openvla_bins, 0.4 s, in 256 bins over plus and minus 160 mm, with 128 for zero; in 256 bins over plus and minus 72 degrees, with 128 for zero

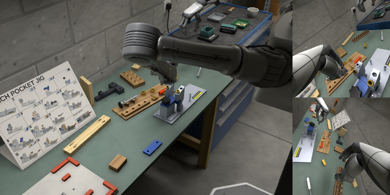R 240 -365 1656, 1 80 59, -93 23 -30, 51, tips 13 17 134, 25 85 136, 7 85 135, -11 44 71. L 68 -85 1412, 8 71 70, 44 61 -66, 2, tips 16 -37 134, 19 -63 135, 7 -48 67, -12 -47 60. Base. Camera 1806, 0 -81 -59

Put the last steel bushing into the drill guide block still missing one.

128 128 128 128 128 128 126 128 128 128 128 128 128 128 128 128 128 128 128 185 135 120 135 131 125 1 129 127 129 128 128 128 128 128 128 128 128 128 128 128 128
